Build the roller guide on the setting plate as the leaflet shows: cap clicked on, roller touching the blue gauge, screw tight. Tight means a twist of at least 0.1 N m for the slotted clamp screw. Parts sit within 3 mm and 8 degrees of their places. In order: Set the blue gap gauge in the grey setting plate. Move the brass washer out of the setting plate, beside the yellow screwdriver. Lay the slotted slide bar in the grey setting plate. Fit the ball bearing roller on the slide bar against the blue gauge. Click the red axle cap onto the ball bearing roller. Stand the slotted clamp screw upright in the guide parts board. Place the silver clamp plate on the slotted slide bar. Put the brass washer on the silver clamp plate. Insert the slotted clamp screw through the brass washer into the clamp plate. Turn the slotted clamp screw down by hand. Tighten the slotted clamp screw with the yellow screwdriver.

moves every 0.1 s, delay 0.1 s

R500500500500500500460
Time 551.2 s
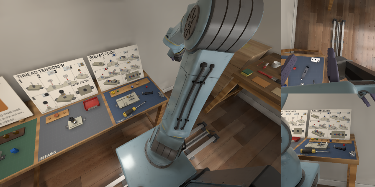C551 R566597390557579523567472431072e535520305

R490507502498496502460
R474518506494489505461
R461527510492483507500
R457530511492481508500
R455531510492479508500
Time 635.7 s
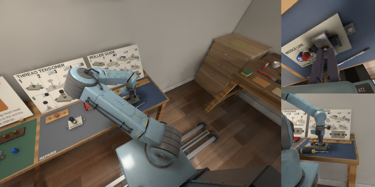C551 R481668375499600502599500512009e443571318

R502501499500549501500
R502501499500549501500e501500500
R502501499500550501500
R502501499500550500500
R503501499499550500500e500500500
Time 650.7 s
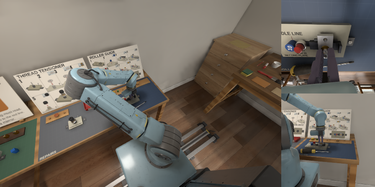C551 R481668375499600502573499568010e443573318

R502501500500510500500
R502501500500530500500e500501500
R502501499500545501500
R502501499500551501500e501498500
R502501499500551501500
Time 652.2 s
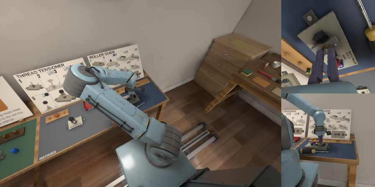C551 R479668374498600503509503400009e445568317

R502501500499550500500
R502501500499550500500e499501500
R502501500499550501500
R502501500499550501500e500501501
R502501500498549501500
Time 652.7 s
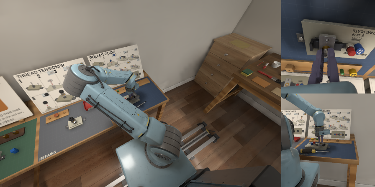C551 R479668374499600504427501432009e445568317

R502500500498550501500e500502502
R502500500499549501500
R502500500499548501500
R502500500499535501500
R502500499499515500500
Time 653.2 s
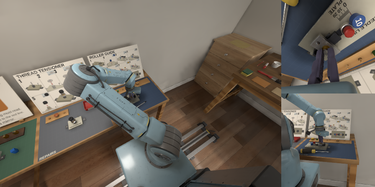C551 R478668375499600504401499516009e446568318

R502500498499504500500
hold
R500500500500500500500
hold
hold
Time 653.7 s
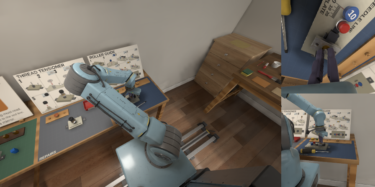C551 R478668375499600503404498528009e446568318

hold
hold
R500500500500500500510
hold
hold
hold
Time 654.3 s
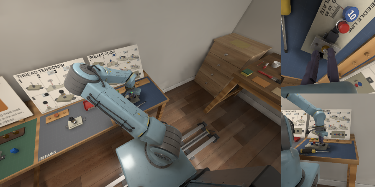C551 R478668375499600503404498528019e446567318

R500500499499496499500
R498500498497487499500
R497497497496477499500
R498493497498469499500
R500486496501470498500e499492488
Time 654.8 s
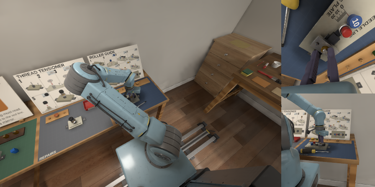C551 R477667375500600499400500504019e446567318

R501479493502477496500e497489478
R501480487504476492529e491493467
R502488479507465485500
R502496473506456480500
R502502472504454477500
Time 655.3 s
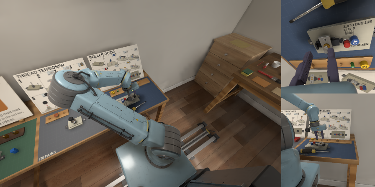C551 R478659367515598511417518448041e442564303

R504504473501454474500
R503504472498455471500
R503504472495458469500
R503504472493460468500
R503504473490462466500
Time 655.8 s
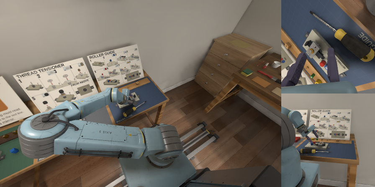C551 R480660352545583534499538408048e432576272

R504504473487464464500
R503508476488471468500
R502515482490480475500
R501515490494489484500
R501508497497496494500
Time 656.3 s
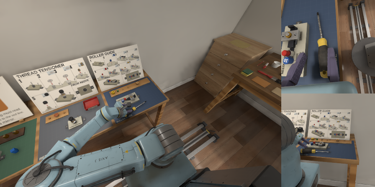C551 R482665340563560549560502420048e430599245

hold
R500500500
hold
R499505500501500500500
R498515502501499500500
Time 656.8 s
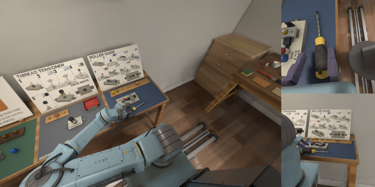C551 R482667340564559549561499421048e430602243

R498520503500499500500
R499520502
R498515501
R499508501
R500503501500500500460
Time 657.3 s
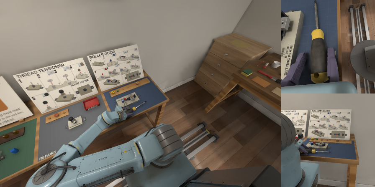C551 R481676340564559550562499422048e429609245

R500501500500500500460
R499500500500500500460
R500500500500500500466
R500500500
hold
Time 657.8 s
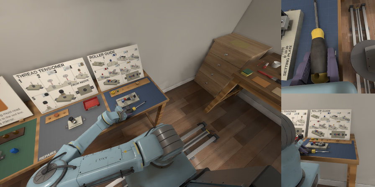C551 R481676341564559550562500422033e429610245

R500493500
R500481500
R500468503497498502500
R499459507493495505500e506446512
R499458512489492509500e510431523
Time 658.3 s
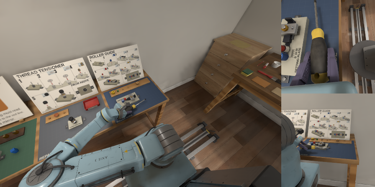C551 R480666342561562549564498423033e430602245

R499466515486489511500e516425534
R499472518485487513500e523424542
R499472520484485513500e531427545
R498471520482483513500e536434546
R498470522479482514500e538444548
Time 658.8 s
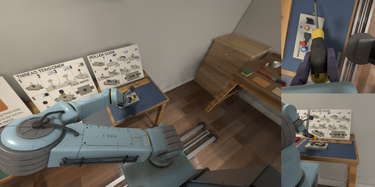C551 R479648351534585539581495442033e440563264

R498471523477481513500
R498472523475480512500
R499472523475478510500
R500475520476476507500
R501482516480473503500
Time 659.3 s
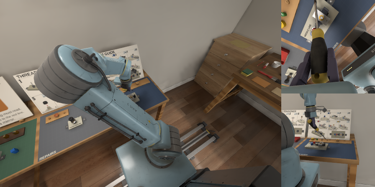C551 R478633363505600504598496479033e462538291

R501488513484470500500
R501491511486468498500
R502493511487468497500
R503494511488468496500
R503495511489468495500
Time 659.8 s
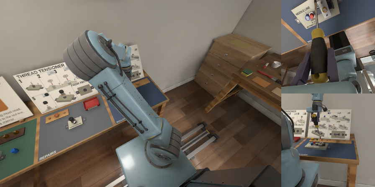C551 R479627370513597479593496538033e468538308

R503496512490468493500
R504497513490468491500
R504497512490468490500
R504498511491472491500e488513505
R503501509492479493500
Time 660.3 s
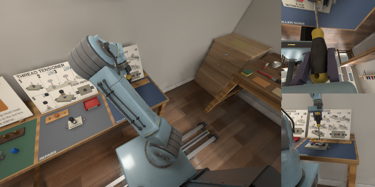C551 R481625376541588477554497584033e464544314

R502503506494487495500
R501502502498494498500
hold
R500499499500500500500
hold
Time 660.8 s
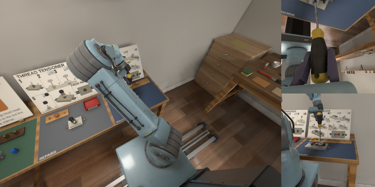C551 R482625378550584479539500592033e461547316

hold
R500500500e496504499
Re487510496
Re480516494
R499500500e478519493
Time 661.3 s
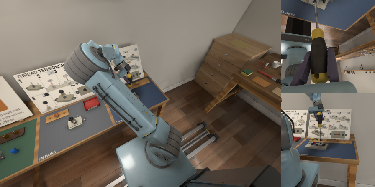C551 R482625378550584479539501592033e459549315

Re478521493
Re479522494
Re479524495
Re480526496
Re481527497
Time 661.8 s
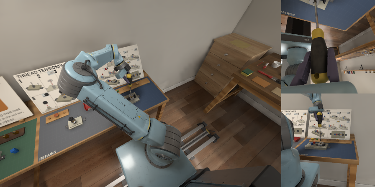C551 R482625378550584479539501592033e447561311

Re482528498
Re483529499
R500500500e485529500
Re486531501
Re488531502
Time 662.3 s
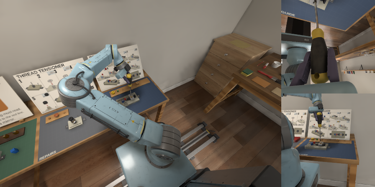C551 R482625378550584478539501592033e438576311

Re489532503
Re493522502
R500500500500500500500
hold
hold
